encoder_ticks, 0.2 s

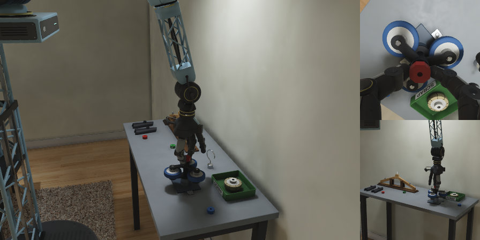R joints 24 76 7 91 -29 15 -44, 673 -196 132, 0 0 -100, 63 78 0, 27, tips 0 -26 175, 30 97 175, 0 24 178, -30 97 176. Torso joints 892. Camera 448 -1281 743, 17 91 -38, 98 -18 1
2316,2910,2133,3086,1714,2219,1546,27,0,-26,175,30,97,175,0,24,178,-30,97,176,892

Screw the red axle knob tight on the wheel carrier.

2284,2905,2092,3089,1865,2204,1752,12,0,-9,169,30,95,176,0,-3,166,-30,97,176,893
